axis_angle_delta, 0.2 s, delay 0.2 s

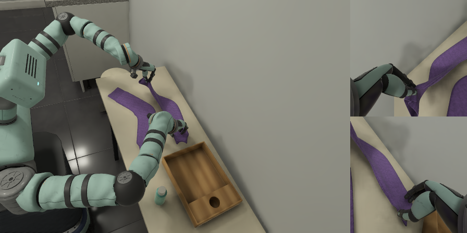R 701 -106 848, 8 2 -100, 98 20 8, 28, tips 13 19 104, 18 60 106, 3 60 105. L 663 168 926, 8 1 -100, -99 -13 -8, 0, tips 13 -30 106, 18 -40 105, 7 -41 106. Base. Camera 352 -586 1690, 35 52 -78, 91 -40 14

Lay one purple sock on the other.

right position: 0.1 0.1 -1.4; gripper: 2.8; thumb: 0.0 0.0 0.0; index: 0.0 0.0 0.0; middle: 0.0 0.1 0.0
left position: 0.0 0.0 0.0; thumb: 0.2 -2.7 -1.2; index: -0.2 1.3 -0.7; middle: -0.3 0.9 -0.5
base: 0.0 0.0 0.0
